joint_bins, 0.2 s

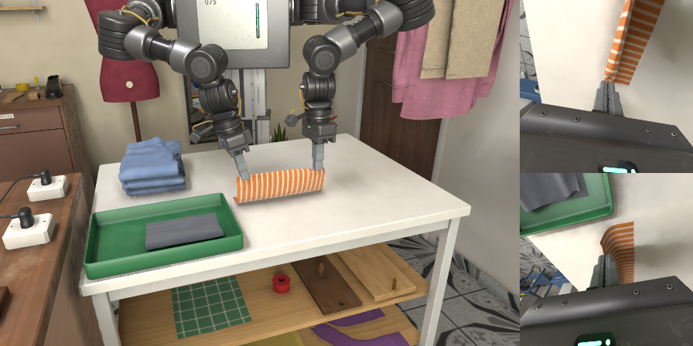R joints 84 0 -103 80 -62 0 59, 509 55 912, -1 25 -97, -94 -33 -7, 2. L joints 93 34 -120 119 -64 -14 -79, 442 246 910, 7 2 -100, -94 -33 -7, 2. Torso joints 812. Base. Camera 1400 148 1313, -91 -6 -41, -5 100 -2

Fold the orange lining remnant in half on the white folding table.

125 126 126 120 132 127 121 0 125 128 127 122 130 124 123 0 128 128 128 128
